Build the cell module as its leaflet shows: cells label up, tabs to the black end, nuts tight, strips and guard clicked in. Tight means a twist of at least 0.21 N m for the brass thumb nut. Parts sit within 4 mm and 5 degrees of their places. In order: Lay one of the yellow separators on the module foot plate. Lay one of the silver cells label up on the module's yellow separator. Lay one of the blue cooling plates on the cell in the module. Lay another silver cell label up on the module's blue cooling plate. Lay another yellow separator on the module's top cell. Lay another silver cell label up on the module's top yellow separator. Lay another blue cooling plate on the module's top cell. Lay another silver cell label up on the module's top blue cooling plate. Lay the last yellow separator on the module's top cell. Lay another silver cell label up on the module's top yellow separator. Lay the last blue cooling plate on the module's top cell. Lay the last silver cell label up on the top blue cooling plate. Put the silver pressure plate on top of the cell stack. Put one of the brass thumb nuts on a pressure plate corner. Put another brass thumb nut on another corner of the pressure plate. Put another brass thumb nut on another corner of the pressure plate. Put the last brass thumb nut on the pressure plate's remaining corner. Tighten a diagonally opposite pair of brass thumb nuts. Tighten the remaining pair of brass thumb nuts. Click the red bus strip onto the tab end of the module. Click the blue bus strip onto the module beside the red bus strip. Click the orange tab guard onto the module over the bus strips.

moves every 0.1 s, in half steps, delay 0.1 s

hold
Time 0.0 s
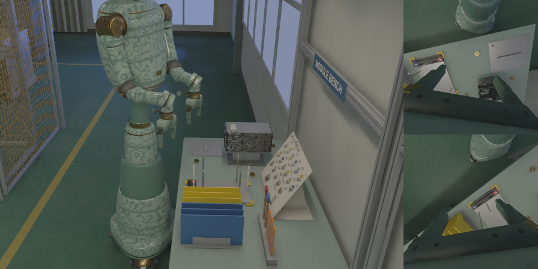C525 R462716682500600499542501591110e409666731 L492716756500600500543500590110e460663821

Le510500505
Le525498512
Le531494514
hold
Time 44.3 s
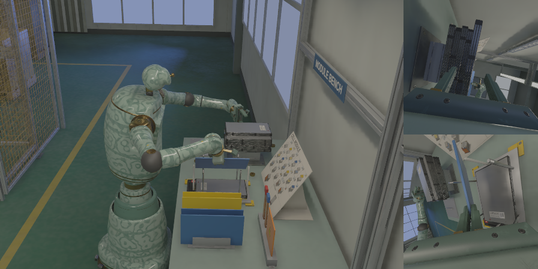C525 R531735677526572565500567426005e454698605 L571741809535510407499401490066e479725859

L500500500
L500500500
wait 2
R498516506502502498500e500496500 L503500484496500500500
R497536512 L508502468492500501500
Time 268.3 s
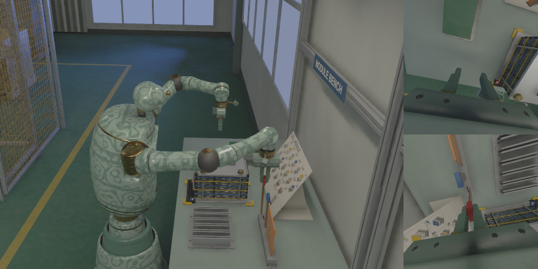C525 R569731627501600500400501498012e510687586 L529730758499600500499500400044e467676794

R388490531500490502500 L498498500
R386494533500490502500
R386496535502490502500
R386496535502490502500
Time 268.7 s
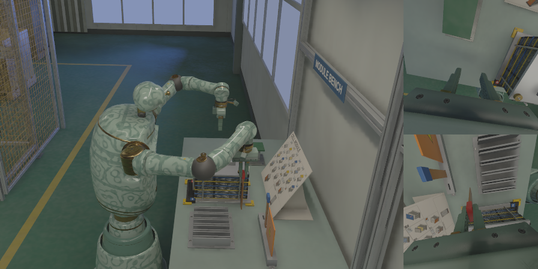C525 R545730633501600500400501491012e505689574 L529730758499600500499500400044e467676794

R386494533500490502500
R386494533500490502500
R386494535500490502500
R386494535500490502500
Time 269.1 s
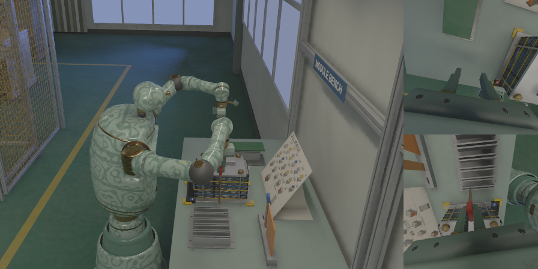C525 R520729640501600500401501483012e504691572 L529730758499600500500500400044e467676794

R387494537500492502500
R391496543500492502500
R402498562500496502500
R421500581500502502500
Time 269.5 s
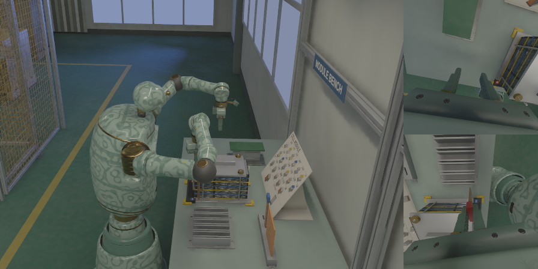C525 R497728650501600499402501479012e509693582 L529730758499600500499500400044e467676794

R443504599502508502500
R467506610502514502500
R480508617502518502500
R488510617502518500500
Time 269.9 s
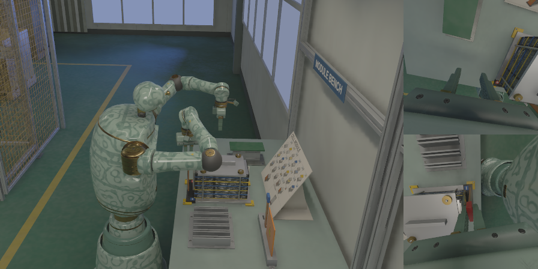C525 R488729673500600499401500488012e514694609 L529730758499600500499500400044e467676794

R495512614502518500500
R501514604502516498500
R513524577502512498500
R523532548
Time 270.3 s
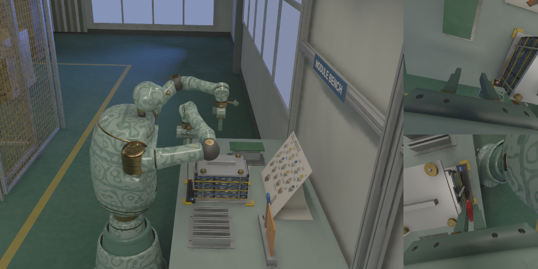C525 R489734694500600499400500499012e512695628 L529730758499600500499500400044e467676794

R529532524502502500500
R527528510
R516518505
R504504502
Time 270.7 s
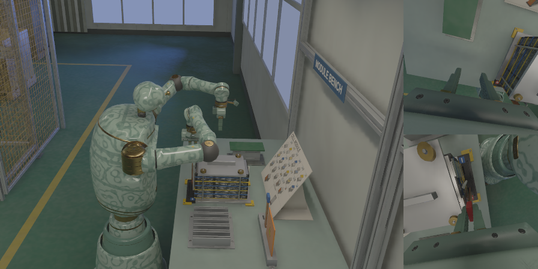C525 R494740697500600500400500500012e511699629 L529730758499600500499500400044e467676794

R500498500
hold
hold
R506500498
R510500497502502498500
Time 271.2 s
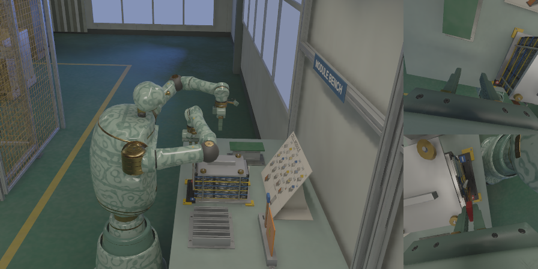C525 R495740697500600500400500500012e512699629 L529730758499600500500500400044e467676794

R508502499
R502502500
R498504500
R498504500
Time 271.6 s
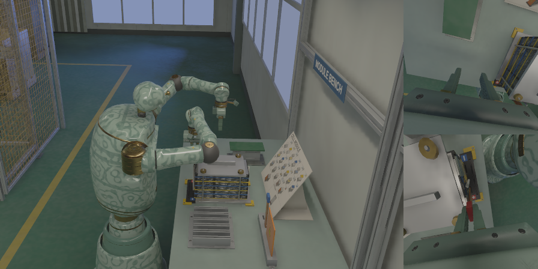C525 R496741697501600501400501501012e512699628 L529730758499600500500500400044e467676794

R498506498
R498506498
R500506500
R500506500
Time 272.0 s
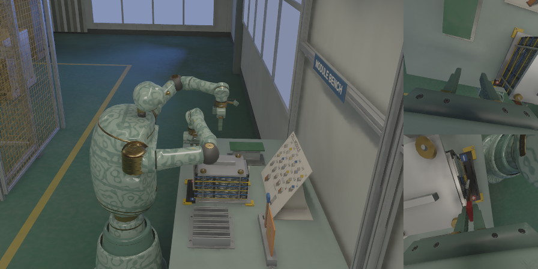C525 R496743697500600501400500501012e512701628 L529730758499600500499500400044e467676794

hold
hold
R498498500
hold
R500500500e500508502
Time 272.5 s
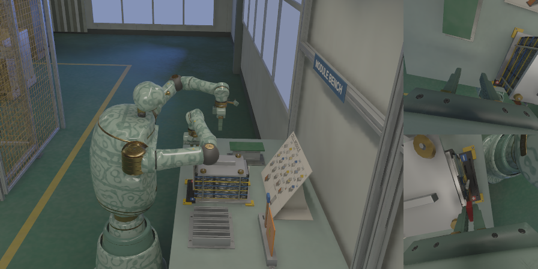C525 R496744697500600501400500501012e512701628 L529730758499600500499500400044e467676794

R500506500
R500514500
R498516500
R498520500
